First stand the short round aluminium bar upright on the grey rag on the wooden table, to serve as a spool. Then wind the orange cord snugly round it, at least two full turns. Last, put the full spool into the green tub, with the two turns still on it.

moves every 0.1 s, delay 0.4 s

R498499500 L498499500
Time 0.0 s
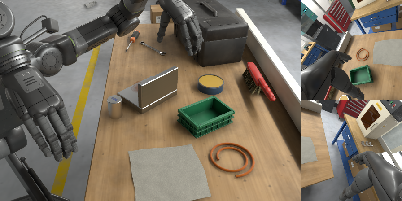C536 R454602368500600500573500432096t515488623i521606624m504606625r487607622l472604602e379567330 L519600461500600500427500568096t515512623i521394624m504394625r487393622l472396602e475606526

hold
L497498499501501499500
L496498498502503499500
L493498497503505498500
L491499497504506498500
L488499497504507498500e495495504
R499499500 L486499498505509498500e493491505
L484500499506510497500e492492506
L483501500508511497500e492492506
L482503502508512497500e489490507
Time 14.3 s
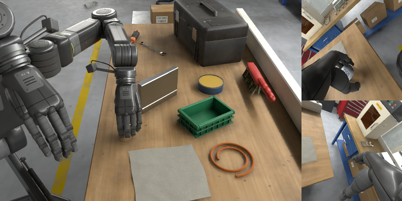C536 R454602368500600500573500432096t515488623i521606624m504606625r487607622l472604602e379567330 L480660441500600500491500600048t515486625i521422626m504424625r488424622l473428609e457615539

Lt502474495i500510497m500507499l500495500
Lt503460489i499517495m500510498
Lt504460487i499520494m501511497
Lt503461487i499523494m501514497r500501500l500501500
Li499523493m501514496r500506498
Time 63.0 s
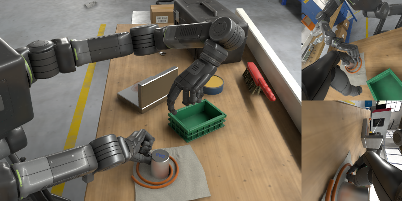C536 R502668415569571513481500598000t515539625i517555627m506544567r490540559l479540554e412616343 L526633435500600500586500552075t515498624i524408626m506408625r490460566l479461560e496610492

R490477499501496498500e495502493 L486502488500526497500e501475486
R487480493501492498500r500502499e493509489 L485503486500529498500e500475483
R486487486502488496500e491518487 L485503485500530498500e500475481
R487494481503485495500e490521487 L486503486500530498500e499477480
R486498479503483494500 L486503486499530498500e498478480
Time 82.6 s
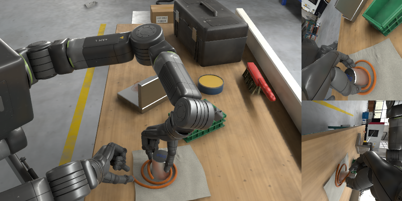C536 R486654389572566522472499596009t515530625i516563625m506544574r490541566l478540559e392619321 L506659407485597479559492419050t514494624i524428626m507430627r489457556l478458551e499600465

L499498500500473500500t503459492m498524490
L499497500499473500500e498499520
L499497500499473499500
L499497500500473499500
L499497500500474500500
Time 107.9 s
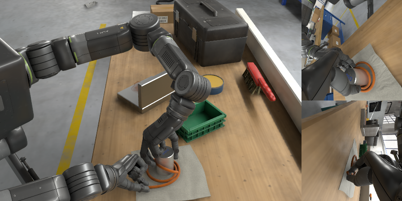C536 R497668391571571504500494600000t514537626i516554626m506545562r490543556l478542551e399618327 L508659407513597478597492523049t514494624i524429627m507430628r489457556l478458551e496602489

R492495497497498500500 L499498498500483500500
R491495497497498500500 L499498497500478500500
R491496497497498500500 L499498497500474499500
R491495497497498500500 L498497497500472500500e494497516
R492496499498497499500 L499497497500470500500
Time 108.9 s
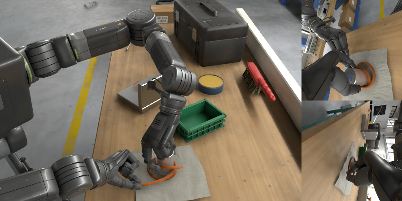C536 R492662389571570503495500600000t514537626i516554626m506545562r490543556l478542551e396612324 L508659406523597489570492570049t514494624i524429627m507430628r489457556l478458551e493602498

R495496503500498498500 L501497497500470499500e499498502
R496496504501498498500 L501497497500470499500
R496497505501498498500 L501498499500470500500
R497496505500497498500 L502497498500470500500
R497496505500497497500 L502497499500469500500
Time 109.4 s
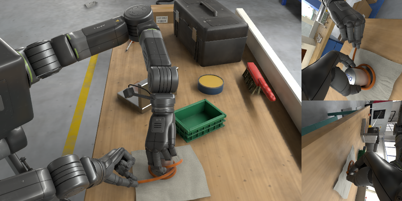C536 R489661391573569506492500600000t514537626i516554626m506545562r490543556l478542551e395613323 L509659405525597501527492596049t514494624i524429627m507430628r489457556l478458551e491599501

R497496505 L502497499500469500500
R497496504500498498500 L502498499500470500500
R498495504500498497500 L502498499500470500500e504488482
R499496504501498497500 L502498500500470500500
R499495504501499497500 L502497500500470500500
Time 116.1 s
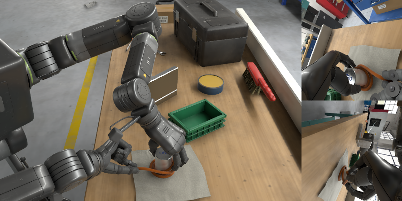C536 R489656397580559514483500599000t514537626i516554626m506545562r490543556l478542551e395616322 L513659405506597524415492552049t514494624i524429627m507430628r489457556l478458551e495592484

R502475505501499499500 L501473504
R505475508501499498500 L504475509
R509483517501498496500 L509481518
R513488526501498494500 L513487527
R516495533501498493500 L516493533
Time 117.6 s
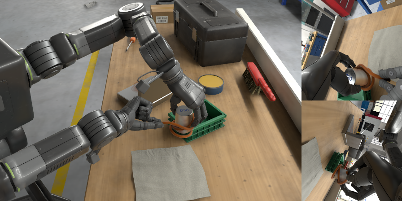C536 R506642426588541523475500597000t514537625i516554626m506545562r490543556l478542551e411616341 L529644435506597524415492552049t514494624i524429627m507430628r489457556l478458551e486600511

R509499520501499495500 L509497521
R504498510 L505497511
hold
hold
hold
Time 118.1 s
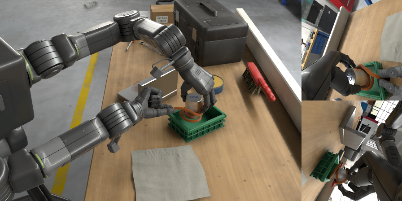C536 R515642442591531527471500596000t514537625i516554626m506545562r490543556l478542551e418625356 L537644451505597524415492552049t514494624i524429627m507430628r489457556l478458551e480610521

hold
hold
hold
hold
hold
hold
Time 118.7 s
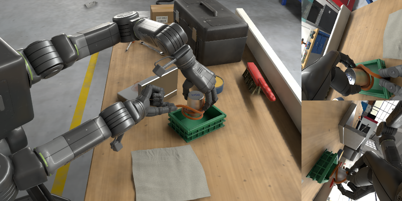C536 R516642444591529528471500596000t514537625i516554626m506545562r490543556l478542551e419627359 L538644452506597524415492552049t514494624i524429627m506430628r489457556l478458551e479611522

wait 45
Li497524492
hold
hold
hold
hold
hold
hold
hold
hold
hold
hold
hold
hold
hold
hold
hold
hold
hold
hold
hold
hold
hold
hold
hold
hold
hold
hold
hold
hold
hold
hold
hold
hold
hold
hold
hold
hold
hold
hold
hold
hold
R498500500 L499498500
R499506500500499501500 L499504500
R499514500 L499512500501498500500
R499519499499500502500 L498518500501496500500
R500521499499500502500 L498518500500494500500m499524489
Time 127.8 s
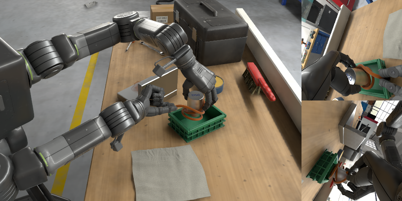C536 R516642444591529528471500596000t514537625i516554626m506545562r490543556l478542551e419627359 L538644452506597524415492552049t514493624i524429627m506430628r489457556l478458551e479611522

R501518497499499502500 L498515500500488499500
R502514496 L497512500500482499500
R503508495500499501500 L497507500500477500500i497524492
R504506496500498501500e502500509 L497504500500475500500
R503505496500498501500e504490506 L497503501500475500500
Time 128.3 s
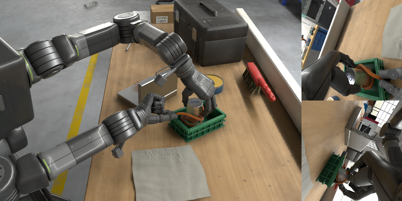C536 R517650444590532528470500595000t514537625i516554626m506545562r490543556l478542551e419631361 L538652453504597525412491547049t514493624i524429627m507430628r489457556l478458551e479612522

R503504496e504483504 L497503501500476500500
R501502496e503488502 L498501501500484500500
hold
hold
hold
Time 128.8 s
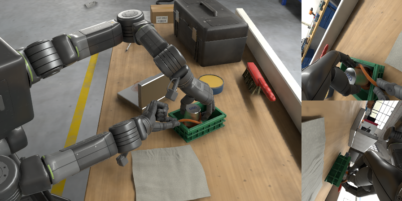C536 R519655442589534531467500595000t514537625i516554626m506545562r490543556l478542551e419633364 L537656453494597525401492510049t514493624i526429627m508430627r489457556l478458551e483608517

hold
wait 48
R498499500 L499499500500497500500
R497500501 L499500500500495500500
R496501501 L499501500500494500500
R496502501 L499502501500494500500
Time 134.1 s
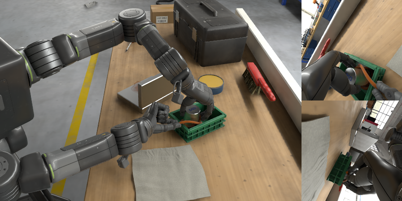C536 R519656441589534531468500595000t514537625i516554626m506545562r490543556l478542551e420630363 L537657453492597524400492500049t514493624i526429627m508430627r489457556l478458551e485606514

hold
L498501501500498500500
hold
hold
hold
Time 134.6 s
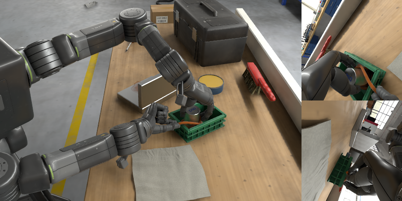C536 R519657441589534531468500595000t514537625i516554626m506545562r490543556l478542551e419631363 L537657453491597523401492492049t512494624i526429627m508430628r489457556l478458551e486605513

hold
hold
hold
hold
hold
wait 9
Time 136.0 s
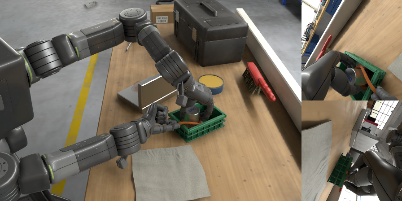C536 R519657441589534531468500595000t514537625i516554626m506545562r490543556l478542551e419631363 L537658453491597523401493491049t512494624i526429627m508430628r489457556l478458551e486605513

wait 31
Rt502513496i502489496m500499502r500499502l500500501
Rt501503498i500499499m500499506r501496504l501498503
Rt501496499i499507500m500499510r500498508l501498507
Rt501496499i498512501m500501507r500499505l500499504
Rt501497499i498514500m500500506r500500503l500499502
Ri499510499r500500502l500500502
Rt500499500i500502498
Ri500499499r500500502
Rt500501500i500498500r500500502l501500501
hold
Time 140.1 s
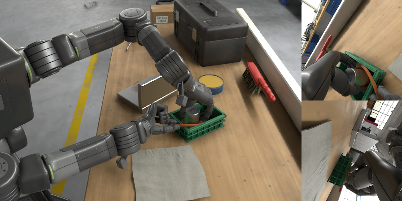C536 R519657441589534531468500595005t515532625i515561628m506544572r490540563l478540557e419631363 L537658453491597523401493491049t512493624i526429627m508430628r489457556l478458551e486605513

Rl500500501
R498498500l500500501
R494496497
R488493494
R483491490499500501500 L499499501500497501500
R479490487 L499497501500494501500
R473489481499499503500 L499495501500493501500
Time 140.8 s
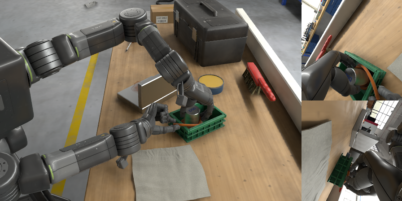C536 R519657441589534531468500595006t515532624i515562626m506544574r490540566l479539559e419631363 L537658453491597523401493491049t512493624i526429627m508430628r489457556l478458551e486605513

R467488476499500504500 L498495501500492500500
R464486472498500505500 L499495501500491500500
R462486471498500505500 L499496501500489500500
R463487472498499505500 L499496501500488500500
R465488473499499505500 L499496501500488500500
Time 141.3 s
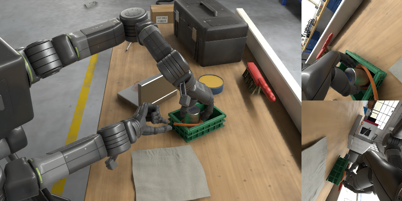C536 R510653436588536530467500595006t515532624i515562626m506544574r490540566l479539560e416625351 L537657453488597523402492485049t513493624i526429627m508430628r489457556l478458551e486605512

R472490478499500504500 L499497501500491500500
R478492483499500504500
R487496492
R495497497 L499497500
hold
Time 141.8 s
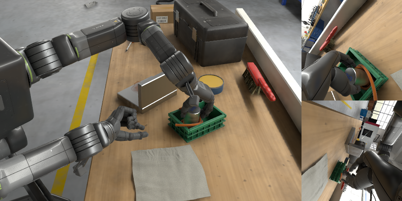C536 R493648422585544529467500594006t515532624i515562626m506544574r490540566l479539560e405611333 L537656454484597520406492467048t513493624i526430626m508430628r489457556l478458551e488603509

hold
R498499500
hold
hold
hold
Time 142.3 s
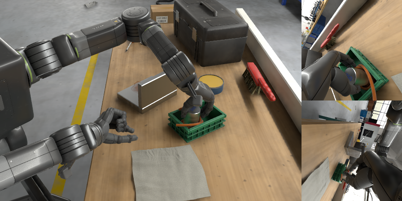C536 R488646418583547529467500594006t515532624i515562626m506544574r490540566l479539560e401606329 L537656454483597519407491463048t513493624i526430626m508430628r489457556l478458551e488603508

hold
hold
hold
hold
hold
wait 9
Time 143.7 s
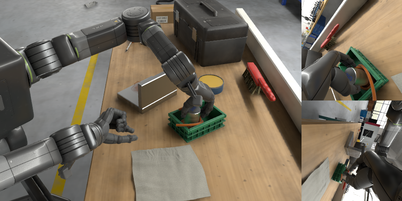C536 R487646418583547529467500594006t515532624i515562626m506544574r490540566l479539560e401606329 L537656454483597520407491464048t513493624i526430626m508430628r489457556l478458551e488603508

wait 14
Lt505458491m497524489
hold
hold
Li496519494m501525489
Lt504459491
hold
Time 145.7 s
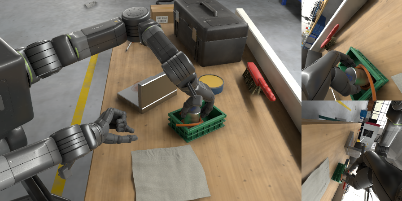C536 R487646418583547529467500594006t515532624i515562626m506544574r490540566l479539560e401606329 L537656454483597520407491464048t513493624i526430626m507430628r489457556l478458551e488603508

Li496520493m499526488
hold
hold
Lt504457490i496520493m496527488
L499498501
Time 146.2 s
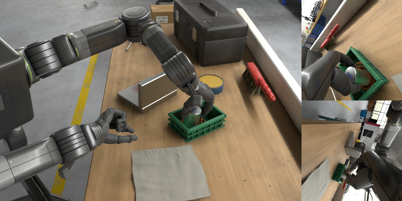C536 R487646418583547529467500594006t515532624i515562626m506544574r490540566l479539560e401606329 L537656454483597520407491464044t514492624i525436626m507430628r489457556l478458551e488603508

L502499502500498500500
L505499504500496500500
L507499506500492500500e502495494
L507498506500488500500
L507497507500485499500
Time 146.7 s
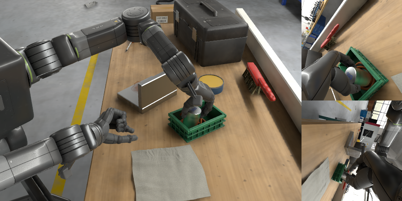C536 R487646418583547529467500594006t515532624i515562626m506544574r490540566l479539560e401606329 L537656454483597520407491464043t513492624i526436626m507431628r489457556l478458551e488603508

L507498507500484500500
L507498507500483500500
L505498506500485500500
L503497503
hold
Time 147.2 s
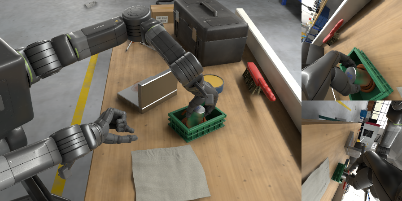C536 R487646418583547529467500594006t515532624i515562626m506544574r490540566l479539560e401606329 L540657457481597517414491450043t513492624i526437626m506432628r489457556l478458551e490601505

hold
L498498500
hold
L498498500500499500500
L498498500500499499500
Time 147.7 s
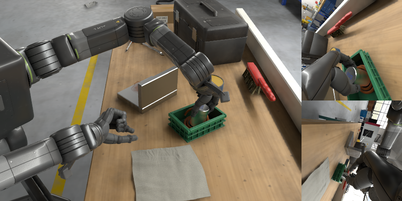C536 R488646418583547529467500594006t515532624i515562626m506544574r490540566l479539560e401606329 L543657459478597513425491434043t513492624i526437626m506432628r489457556l478458551e491601502

L497498500500500497500
L495498500500500494500
L494498500500500491500
L493498500500500490500
L493498500501500490500
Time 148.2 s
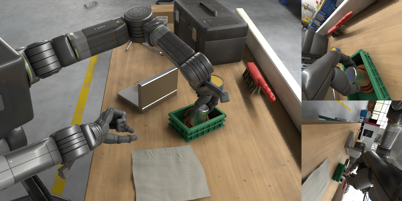C536 R487646418583547529467500594006t515532624i515562626m506544574r490540566l479539560e401606329 L543657459479597513425492434043t513492624i526437626m506432628r489457556l478458551e491601502

L494499500501500492500
L496498499500500495500
hold
L498498500
hold
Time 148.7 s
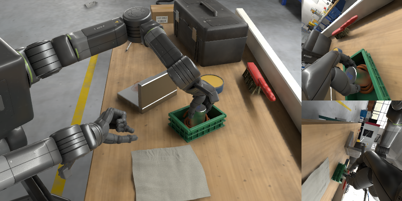C536 R487646418583547529467500594006t515532624i515562626m506544574r490540566l479539560e401606329 L541657459493599514425504434043t513492624i526437626m506432628r489457556l478458551e489602506

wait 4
L498497500
hold
hold
Lt506457490m499526488
Lt505462493i496514495m500520491r500501501l501501501
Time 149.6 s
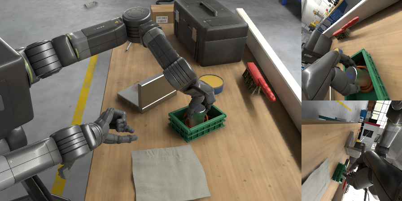C536 R487646418583547529467500594006t515532624i515562626m506544574r490540566l479539560e401606329 L541657459496599513425506434043t512492624i526437626m506432628r489457556l478458551e489603507

L497498499t503480498i499498499m502502496r500502504l501502503
L497498498t502497500i499484500m503484498r500501506l501501505
L496499498t502503500i500482499m501481498r500501506l501502507
L497498498t502507500i499482498m501482498
Lt501506500i498490499m500491499
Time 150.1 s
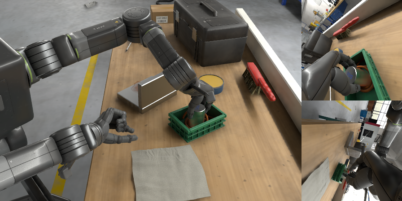C536 R487646418583547529467500594006t515532624i515562626m506544574r490540566l479539560e401606329 L540657459496599513425506434041t513491624i526435626m504434627r490457556l478458551e489603507

L498498499t500502500i498497500m500498500r500500502l500500502
L498494500r500500502
L498490500
L498486500m500501500r500501501
L498485500r500501501
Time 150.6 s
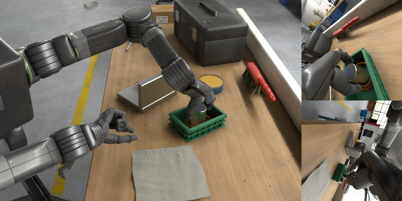C536 R487646418583547529467500594006t515532624i515562626m506544574r490540566l479539560e401606329 L540657458496599513425506434066t515493624i525412625m506412625r490459563l479461559e489603506

L499485500e499493499
L499485500
L499485499
L498487499
L498491499
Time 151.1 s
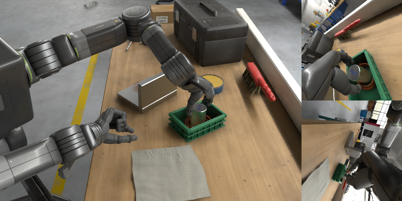C536 R487646418583547529467500594006t515532624i515562626m506544574r490540566l479539560e401606329 L539652458496599513425506434065t515493624i524413625m506414625r490460566l478461560e489602507

hold
hold
hold
L499492500
L499484501
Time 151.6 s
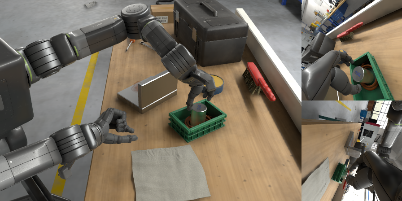C536 R487646418583547529467500594006t515532624i515562626m506544574r490540566l479539560e401607329 L539647458496599513425506434065t515493624i524413625m506414625r490460566l479461560e489600506

L499476505500501500500
L500472511499502500500
L501472521498504500500
L503473529498505501500
R499499500 L503475535498506501500
L504476537498506501500
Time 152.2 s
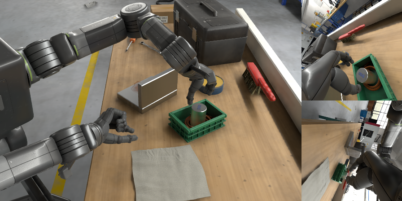C536 R487646418583547529467500594006t515532624i515562626m506544574r490540566l479539560e401606329 L539641459496599513424506435065t515493624i524413625m506414625r490460566l479461560e488599507

L503477536497506500500
L503479534498506500500
L502483527499505500500
L501487519499503500500
L500492510
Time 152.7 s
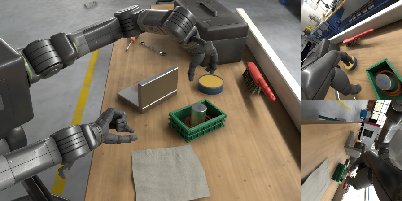C536 R488646418583547529467500594006t515532624i515562626m506544574r490540566l479539560e401607329 L541629474495599510419502442065t515493624i524413625m506414625r490460566l479461560e483604517

L499496503500501500500
hold
hold
Rt500497500i500502500
Rt500492500i500508500
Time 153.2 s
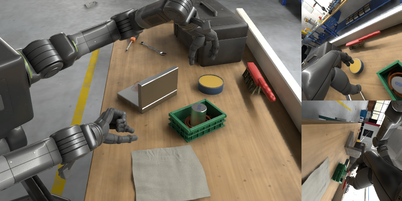C536 R488646418583547529467500594006t515532624i515562626m506544574r490540566l479539560e401607329 L543623484496600507415500447065t515493624i524413625m506414625r490460566l479461560e479609522

Rt500487500i500513500
Rt500485500i499515500
hold
Ri500505500
hold
hold
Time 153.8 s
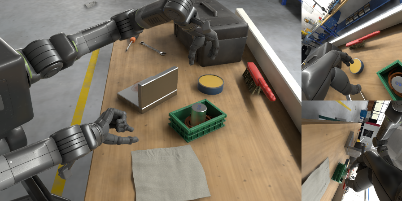C536 R488646418583547529467500594020t515523624i515572626m506544574r490540566l479539560e401607329 L543623484496600507415500447065t515493624i524413625m506414625r490460566l479461560e479609522

hold
hold
hold
hold
hold
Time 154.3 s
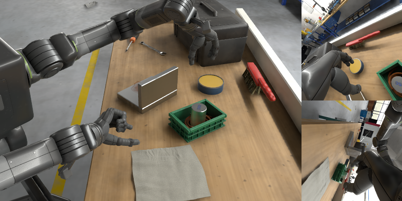C536 R488646418583547529467500594032t515514624i515579626m506544574r490540566l479539560e401607329 L543623484496600507415500447065t515493624i524413625m506414625r490460566l479461560e479609522

hold
hold
hold
hold
hold
